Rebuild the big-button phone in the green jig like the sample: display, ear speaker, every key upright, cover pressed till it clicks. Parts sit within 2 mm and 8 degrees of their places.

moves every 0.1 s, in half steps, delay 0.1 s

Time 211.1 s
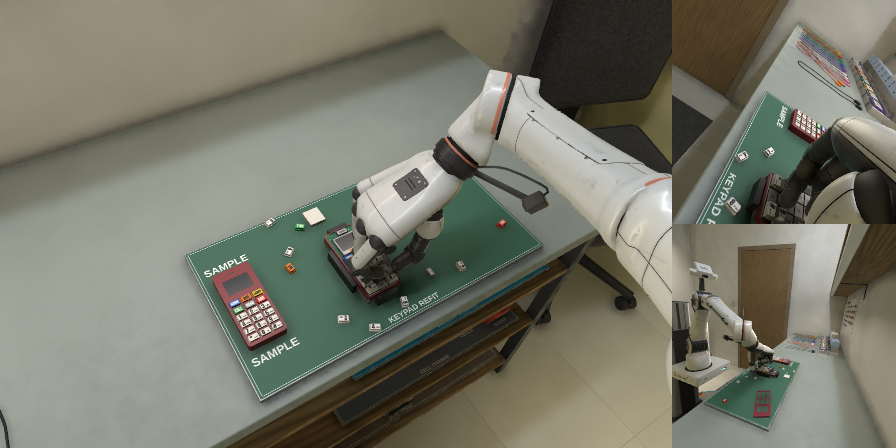C552 R526666360494600497410493457003t524549655i526584657m509562596r486558586l469557578e575580282

hold
R502498498
hold
Ri499501500
hold
R500492498t500499500
R500480498
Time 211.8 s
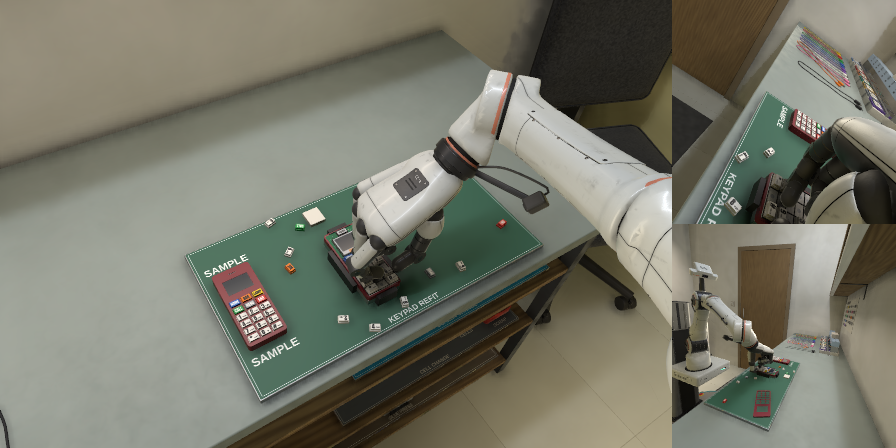C552 R526666360494600497410493457004t524549655i525585657m509562597r486558586l469557578e575580282

R504478500500504502500m500500503r500499502l501499502
R506486499500508502500r500500503l500500502
R512494501500518500500m500500503r500501504l500500502
R520496502500528498500i500499500m499500503r500500503l501500502
R529494505500540500500m499500503r500500503l501500502
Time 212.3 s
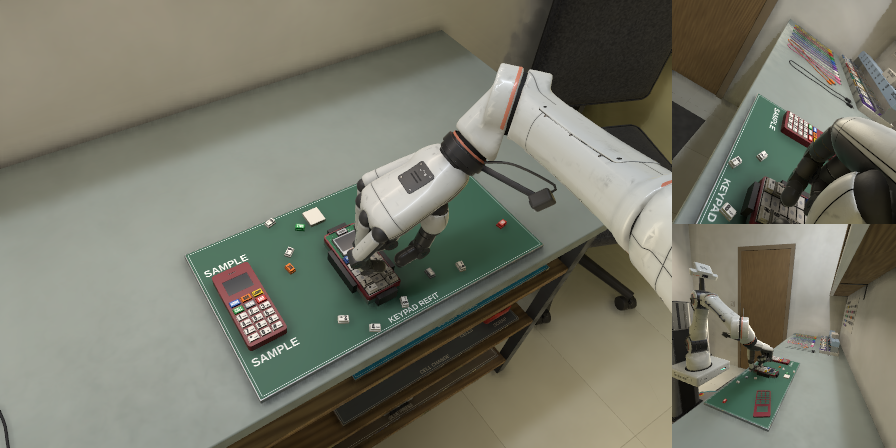C552 R527663361494600497406493467005t524548655i525586657m509562600r486558590l469557581e577577278

R533494507502552502500m500500503r500500503l501500502
R539494506502558500500m500500503r500500502l500499502
R539496506502558500500m500500503r500499502
R539496506502560500500l501499501
R541496506502562500500m500500502l501499501
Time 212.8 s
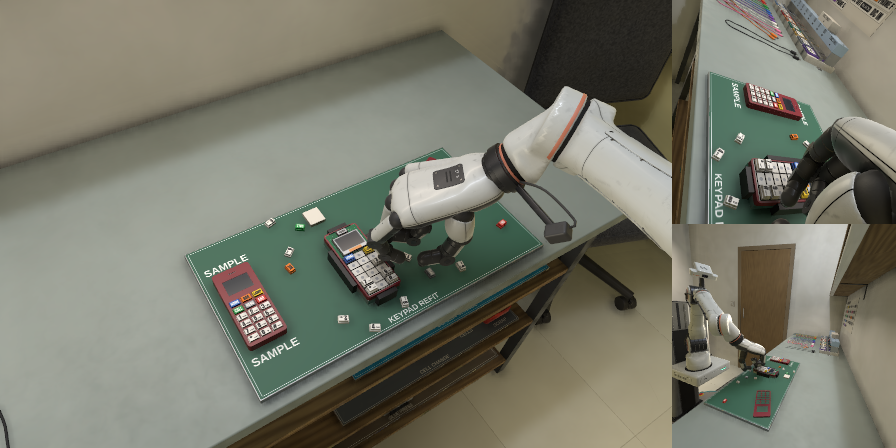C552 R537662363493600500401493516005t524548655i525586657m509562604r486557594l469556584e582571262

R539496504504560500500
R539498504504558500500
R539498506502560500500
R537500506502560498500
R535502505502558498500
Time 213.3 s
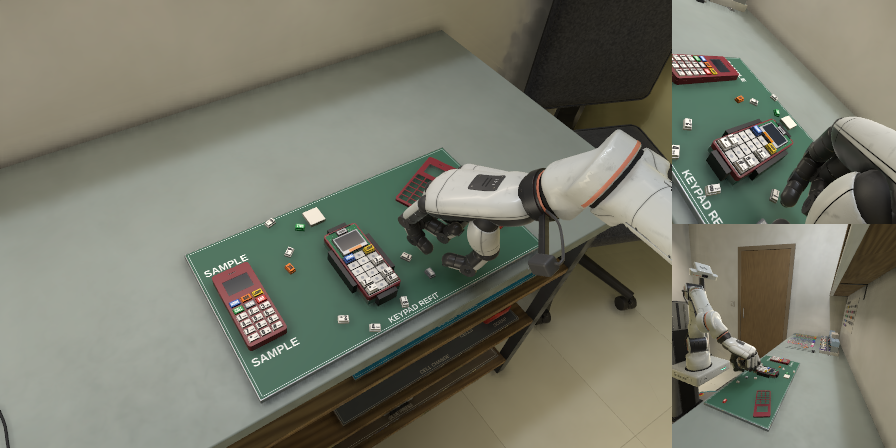C552 R547662365494600503426493566004t524548655i525585657m509561605r486557594l470555585e583568245

R533500505504554498500
R533502505504550498500
R528506503502544498500
R522514504502538498500
R514522503502526496500
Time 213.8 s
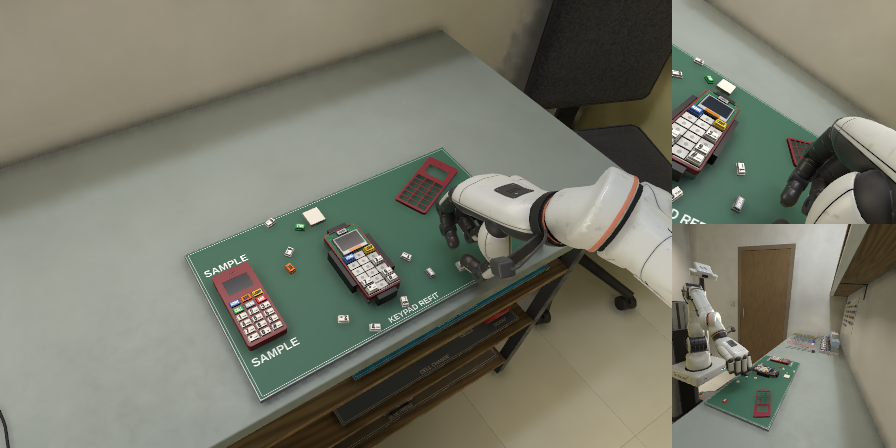C552 R556664367497600506467493594004t524548655i525585657m509561605r486557594l470555585e583568236

R508526501502516496500
R506524501502508498500
R504516500500504498500
R502508500
hold
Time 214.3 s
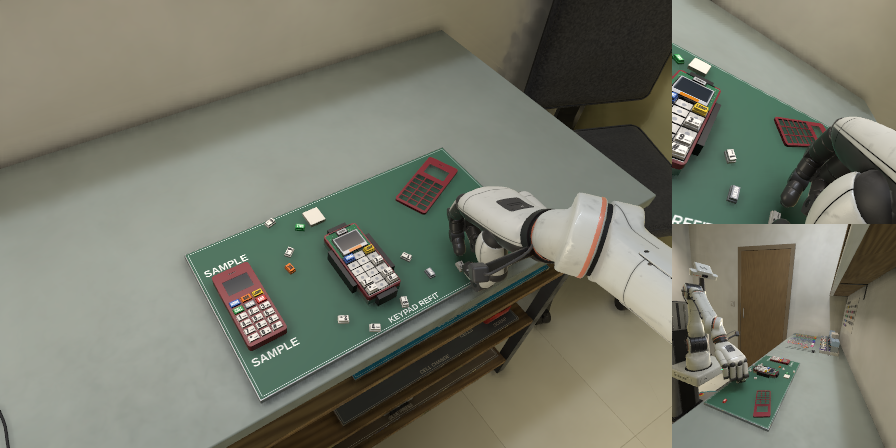C552 R558669367498600506475494597004t524548655i525585657m509561605r486557594l470555585e583568238

R500498500502500500500
hold
hold
R502506498
R502512498
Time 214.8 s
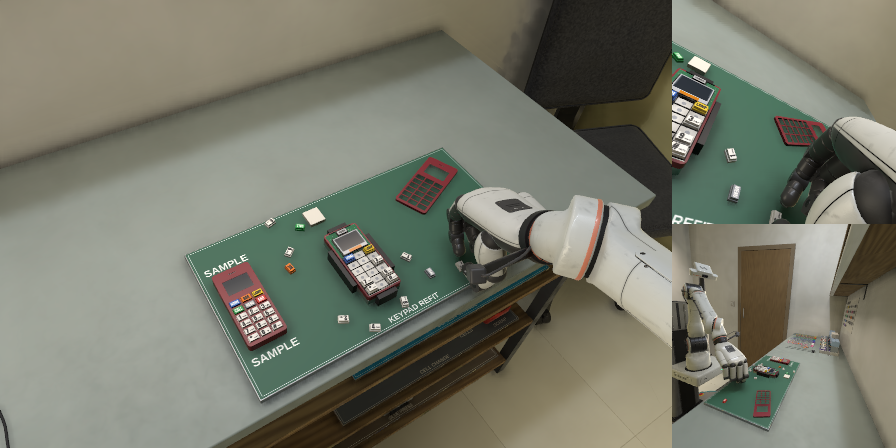C552 R558670367499600507475493596004t524548655i525585657m509561605r486557594l470555585e583568237

R500512500
R500506500
hold
hold
hold
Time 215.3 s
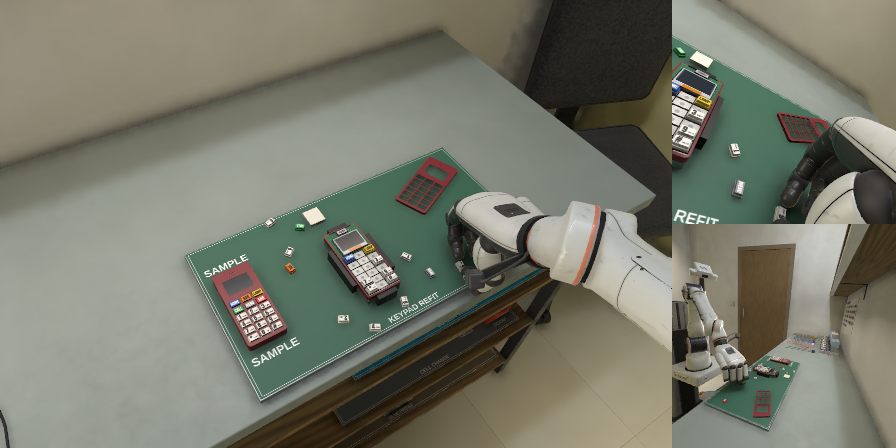C552 R558672367499600507475493596004t524548655i525585657m509561605r486557594l470555585e583568238

Rt500505500i501494500
hold
Rt500505500i500494500
Rt500500499i500498498
Rt501502498i501496497m500500497r500500497l500501498
Rm500499495r500500496l501501496
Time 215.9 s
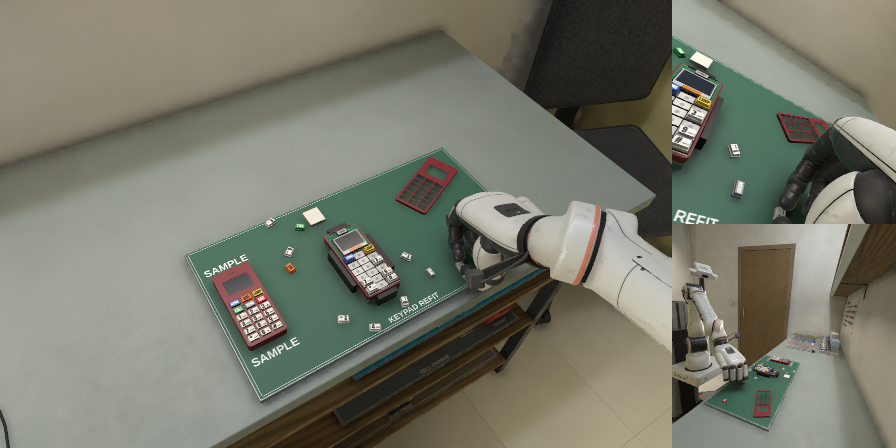C552 R558672367499600507475493596000t524550655i526581657m509561605r486557593l470555584e583568238

Rr500500496
Rm500500495r500500496l501501496
hold
Rm500501497r500501497l500501497
Rm500501497r500501497
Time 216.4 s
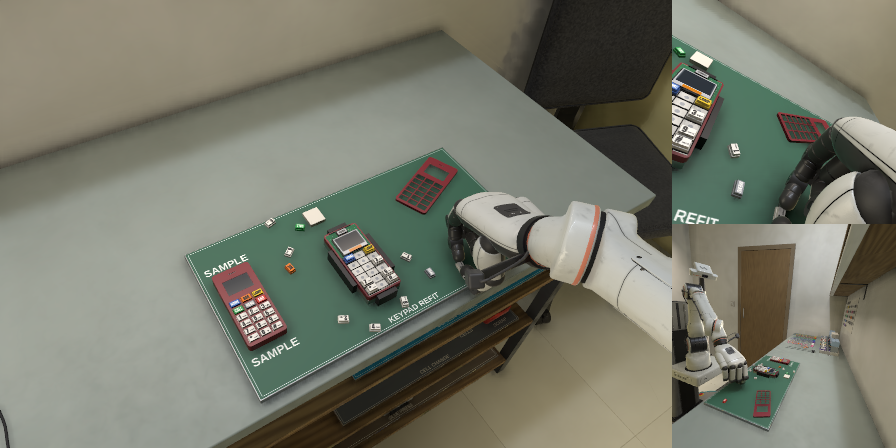C552 R558672367499600507475493596000t524550655i526581657m509561598r486557587l470557578e583568238

R500494500
R500482498
R498470498500504500500
R496460498500508500500
R488462497498514500500
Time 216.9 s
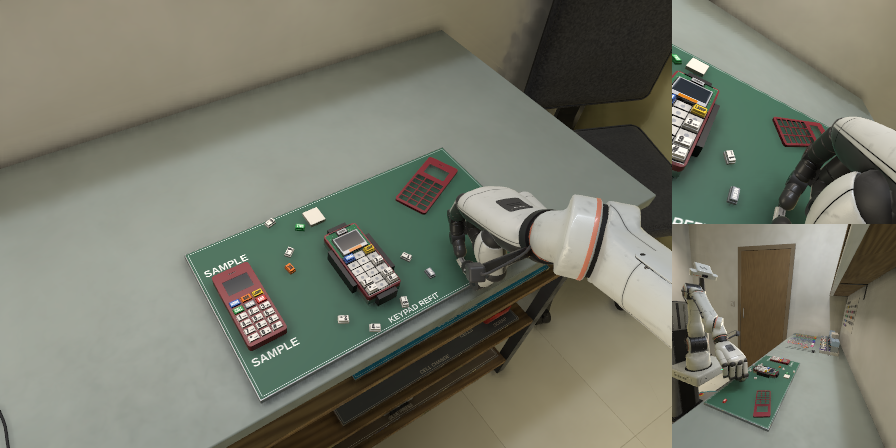C552 R557666367499600507478493597000t525550655i526581657m509562595r486558585l470557577e583568235

R481472496498522500500
R477476494500526500500
R475480494500530500500
R473488495500534498500
R471498495500534498500
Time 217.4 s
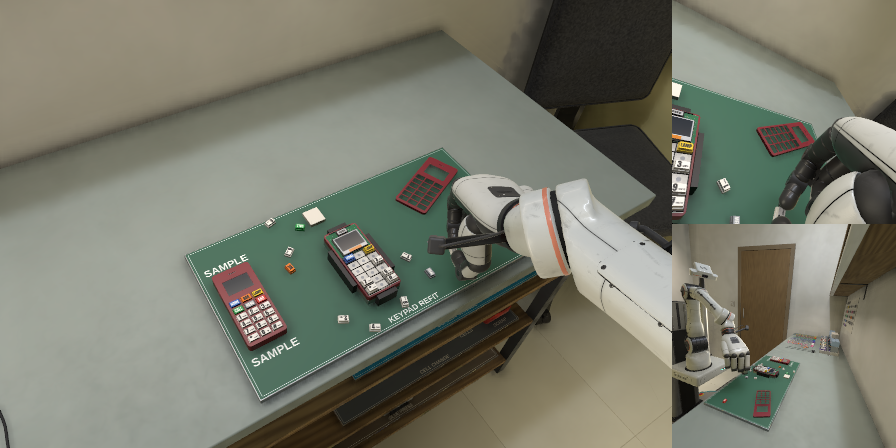C552 R551660365500600507504493600000t525550655i526581657m509562595r486558585l470557577e584568234

R469500495500536500500
R461498492498546500500
R453498491498556498500
R447500491500562498500
R449502491498564498500
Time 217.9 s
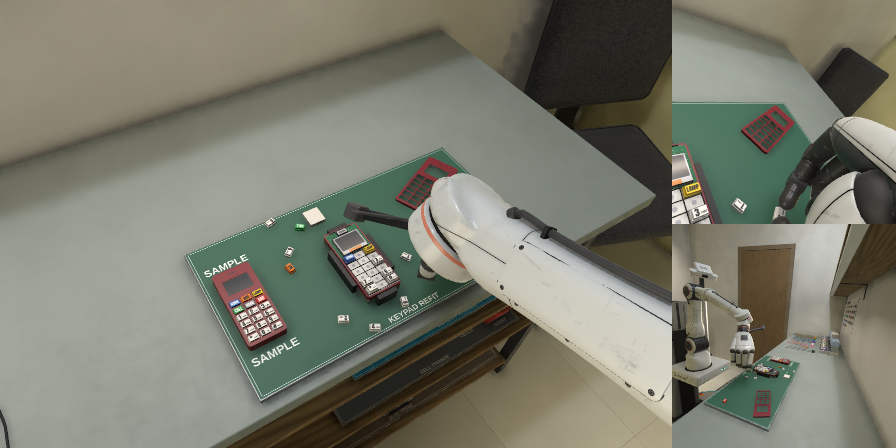C552 R539659364504600507553492584000t525550655i526581657m509562595r486558585l470557577e580568244

R447506489496564498500
R447508489496562498500
R455508490496552500500
R465508491496542500500
R475512494496530500500
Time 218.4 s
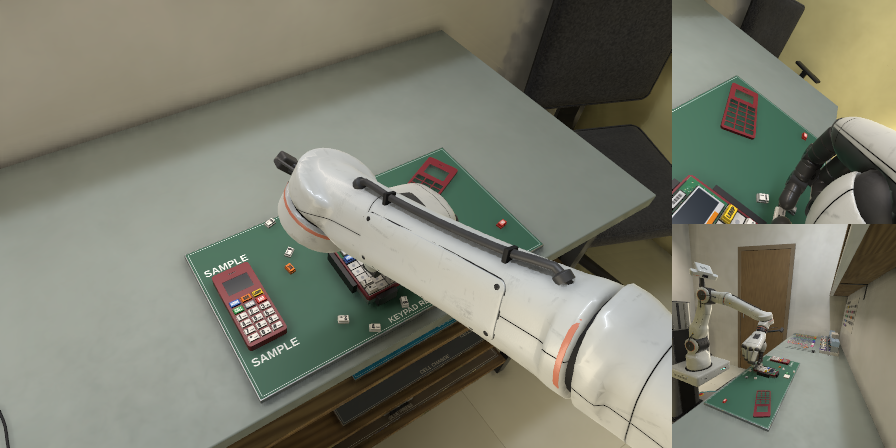C552 R528660362506600505585492551000t525550655i526581657m509562595r486558585l470557577e564573261

R483516496496520500500
R492518497498512500500
R498516496
R500508498
R502502498
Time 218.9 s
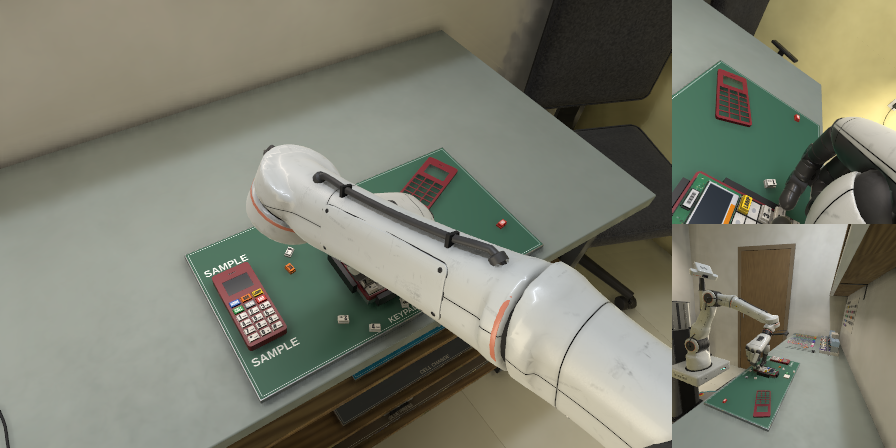C552 R525664361507600503590492542000t525550655i526581657m509562595r486558585l470557577e559575265

hold
hold
hold
R502504500
R502508500
R502508500
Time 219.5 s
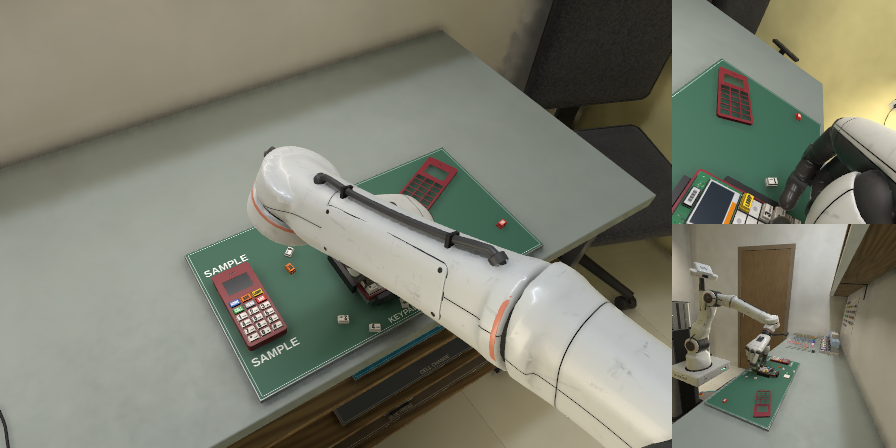C552 R526665361507600503590492543000t525550655i526581657m509562595r486558585l470557577e559575265

R502504500
hold
R502500498
Ri500497499r499501500
Rm500500501
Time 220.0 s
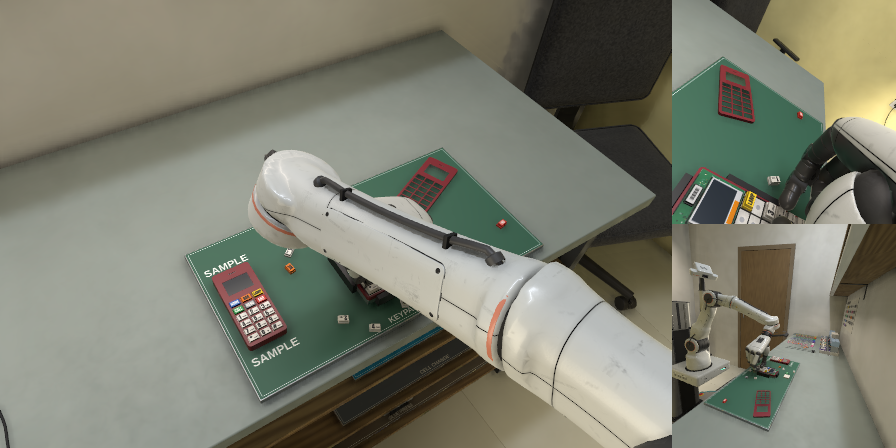C552 R526666361507600503590492543000t525550655i526581657m509562595r486558585l470557577e559576266

hold
Rt500503499l501500501
Rt500502499i501498499
Rt500501500i500499500l500499500
Rt500499500i500501500l500500499
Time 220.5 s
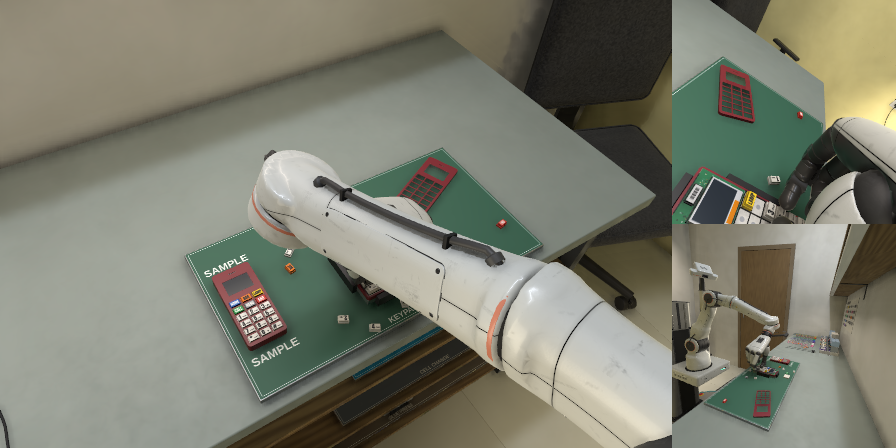C552 R526666361507600503590492543000t524550655i526581657m509562596r485558586l469557578e559576266

Rt500498500
Rt500497500i499502500
hold
Rt500501500i499502500r500500501l501500501
Rt500501500i500502500m500500502r500499502l501499502
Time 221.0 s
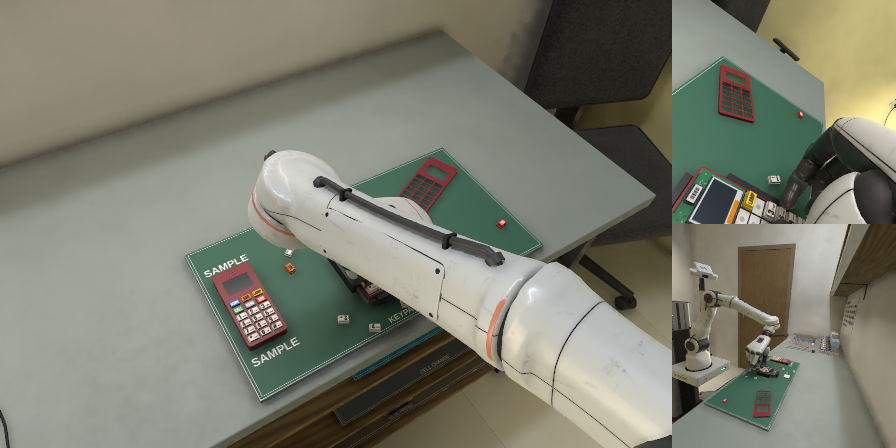C552 R526666361507600503590492543004t524548655i525584657m509562596r485558586l469557577e559576266

Rm500500503r500500503
Ri500500499m500499505r500500503l500500502
Rm500499505r500499504l500500502
R502496500m500500503r500499504l500500502
R502488500m499500503r500500503l501500502
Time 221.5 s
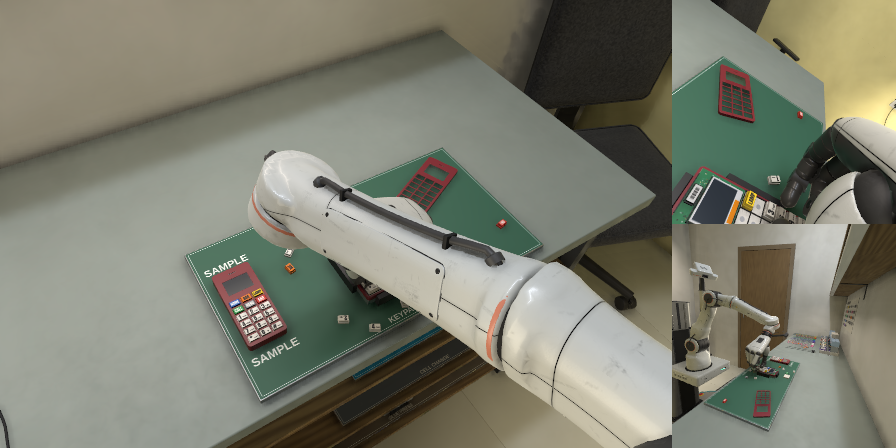C552 R526666361507600503590492543003t524549655i525585657m509561602r486557591l469557581e559576266

R498478500m499501503r500500503l501500502
R478482504r500500502l501500502
R463494508l500499502
R471506507
R492508501l501499501
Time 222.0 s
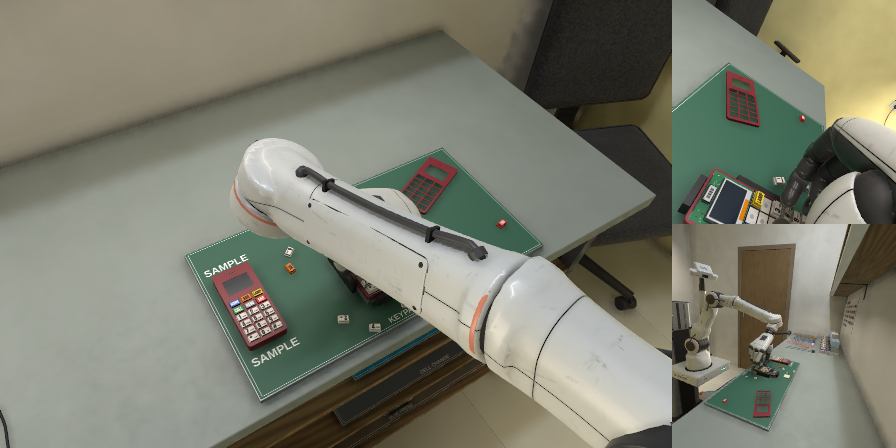C552 R520664363507600503590492542004t524549655i525585657m509562605r486557594l469556584e556577268

R502506498m500500501
hold
R502500500
hold
Ri501499500
hold
R502498498
R505498493i499500500
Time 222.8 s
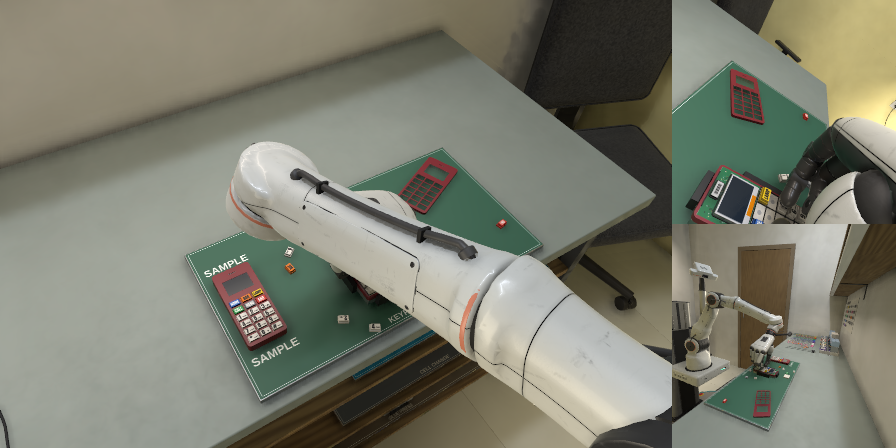C552 R520665363507600503590492543003t524549655i526584657m509561605r486557594l470555584e556577268

R509498489
R509498487
R509498487
hold
hold
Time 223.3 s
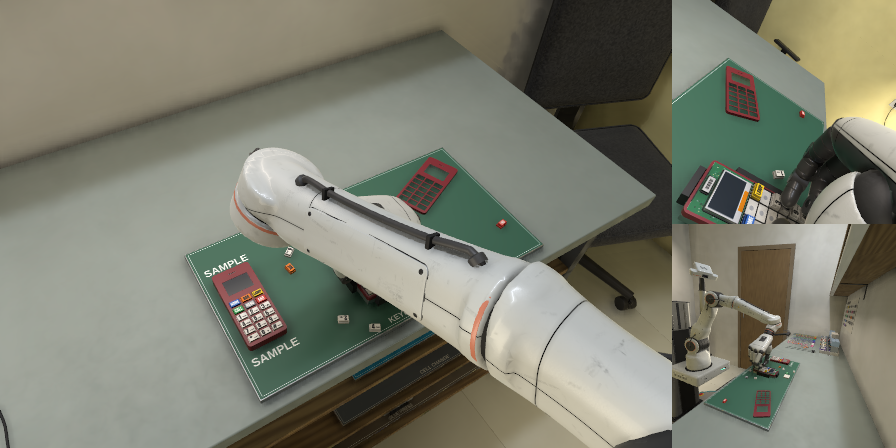C552 R521665360507600503590492543003t524549655i525585657m509561605r486557594l470555584e557576266

R502494500
R506490499
R518494502
R529500505
R523502506
